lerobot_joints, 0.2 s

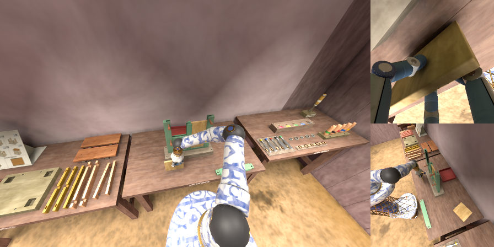R joints 32 80 59 107 90 -51 55, 499 116 93, 6 9 -99, -95 -30 -9, 8, tips 0 -17 147, 1 7 141, -11 4 146. Torso joints 593. Base. Head -10 43. Camera 21 136 943, 72 -13 -68, -18 -98 0
{"j1.pos": 32.4, "j2.pos": 79.5, "j3.pos": 58.8, "j4.pos": 106.8, "j5.pos": 89.6, "j6.pos": -51.1, "j7.pos": 54.5, "grip.pos": 5, "thumb_x.pos": 0.0, "thumb_y.pos": -17.2, "thumb_z.pos": 147.0, "index_x.pos": 0.9, "index_y.pos": 7.0, "index_z.pos": 141.3, "middle_x.pos": -10.7, "middle_y.pos": 3.9, "middle_z.pos": 145.9, "t1.pos": 593.0, "forward.pos": 0.0, "left.pos": 0.0, "turn_left.pos": 0.0, "pan.pos": -10.2, "tilt.pos": 43.0}

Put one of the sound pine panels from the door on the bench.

{"j1.pos": 32.3, "j2.pos": 79.7, "j3.pos": 58.7, "j4.pos": 106.6, "j5.pos": 89.6, "j6.pos": -51.0, "j7.pos": 54.6, "grip.pos": 6, "thumb_x.pos": 0.0, "thumb_y.pos": -18.2, "thumb_z.pos": 146.8, "index_x.pos": 2.9, "index_y.pos": 7.0, "index_z.pos": 142.3, "middle_x.pos": -11.7, "middle_y.pos": 3.9, "middle_z.pos": 145.9, "t1.pos": 592.8, "forward.pos": 0.0, "left.pos": 0.0, "turn_left.pos": 0.0, "pan.pos": -10.2, "tilt.pos": 43.0}
